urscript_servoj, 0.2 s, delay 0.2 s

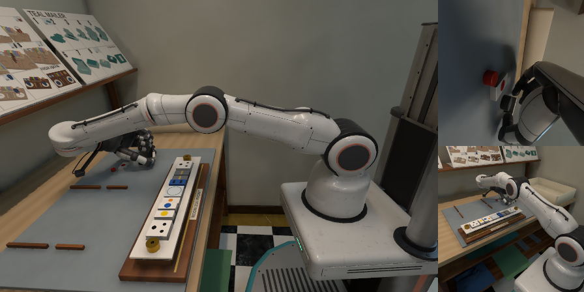R joints 7 66 40 -109 143 -4, 620 -246 18, -82 -11 -55, 14 -99 0, 28, tips 23 32 155, 23 101 156, 9 62 104, -14 57 93, -31 57 82. Torso joints 362. Base. Camera 371 519 429, 1 -90 -45, -100 2 -6
servoj([0.1167, 1.1548, 0.6945, -1.9089, 2.4983, -0.0632])
rq_move(203)
set_thumb([0.023, 0.032, 0.155])
set_index([0.023, 0.101, 0.156])
set_middle([0.009, 0.062, 0.104])
set_ring([-0.014, 0.057, 0.093])
set_little([-0.031, 0.057, 0.082])
set_torso([0.362])
set_base([0.000, 0.000, 0.0000])

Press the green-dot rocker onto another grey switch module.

servoj([0.1178, 1.1299, 0.6960, -1.9238, 2.5168, -0.0946])
rq_move(204)
set_middle([0.009, 0.062, 0.105])
set_little([-0.031, 0.056, 0.084])
